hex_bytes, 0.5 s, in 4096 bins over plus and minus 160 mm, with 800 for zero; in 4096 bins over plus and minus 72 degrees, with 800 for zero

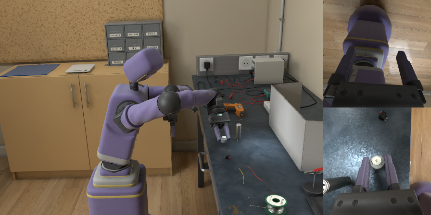R 201 551 1183, 12 64 -76, -99 0 -15, 23. L 23 626 1435, 0 100 0, -2 0 -100, 68. Camera 1382, -1 34 94, 100 4 0

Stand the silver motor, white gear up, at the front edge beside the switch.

7F07FC7EE8048E0800B92800800800800800800000
